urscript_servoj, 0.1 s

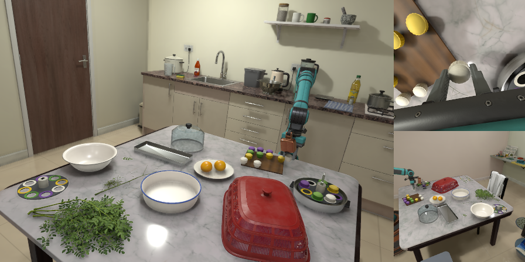R joints -30 -15 125 0 70 17, 426 213 101, 0 0 -100, -23 97 0, 39. Base. Camera 1602 875 654, -59 -73 -34, -79 60 9
servoj([-0.5316, -0.2634, 2.1748, -0.0047, 1.2270, 0.3030])
rq_move(165)
set_base([0.000, 0.000, 0.0000])

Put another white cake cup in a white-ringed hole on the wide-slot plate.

servoj([-0.6044, -0.2009, 2.0952, -0.0001, 1.2461, 0.5842])
rq_move(169)
